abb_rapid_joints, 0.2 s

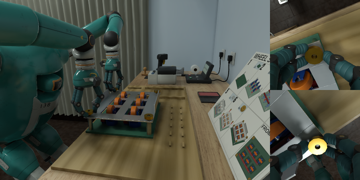R joints 127 70 -85 129 103 -81 -151, 395 -133 845, -2 0 -100, -56 -83 1, 21, tips 0 -18 145, 12 21 147, -12 21 147. L joints 149 71 -111 131 -74 67 147, 393 145 846, 1 0 -100, 41 91 0, 20, tips 0 20 145, 12 -18 146, -12 -17 146. Torso joints 334. Base. Camera 680 -649 1083, -22 93 -29, 98 22 -4
T_ROB_R: MoveAbsJ [127.4,70.4,-85.3,129.0,102.9,-80.9,-150.8], vmax, fine, tool0;
T_ROB_R: g_MoveTo 21.4;
T_ROB_R: Set_thumb [0.0,-17.6,145.3];
T_ROB_R: Set_index [11.5,21.4,146.7];
T_ROB_R: Set_middle [-11.5,20.5,146.7];
T_ROB_L: MoveAbsJ [148.6,71.3,-111.1,131.3,-73.6,66.5,146.7], vmax, fine, tool0;
T_ROB_L: g_MoveTo 20.5;
T_ROB_L: Set_thumb [0.0,19.7,144.8];
T_ROB_L: Set_index [11.5,-18.4,146.2];
T_ROB_L: Set_middle [-11.5,-17.4,146.3];
Set_torso [334.3];
Set_base [0.0,0.0,0.0];

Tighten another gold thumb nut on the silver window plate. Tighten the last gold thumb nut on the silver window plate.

T_ROB_R: MoveAbsJ [128.8,70.6,-87.3,129.2,102.9,-79.7,-123.1], vmax, fine, tool0;
T_ROB_R: g_MoveTo 4.6;
T_ROB_R: Set_thumb [0.0,1.0,136.0];
T_ROB_R: Set_index [11.5,2.7,139.8];
T_ROB_R: Set_middle [-11.5,1.5,139.8];
T_ROB_L: MoveAbsJ [146.8,71.8,-109.3,131.2,-74.0,67.4,118.6], vmax, fine, tool0;
T_ROB_L: g_MoveTo 4.0;
T_ROB_L: Set_thumb [0.0,2.0,137.3];
T_ROB_L: Set_index [11.5,-3.6,141.0];
T_ROB_L: Set_middle [-11.5,-5.4,141.5];
Set_torso [335.2];
Set_base [0.1,0.0,0.0];
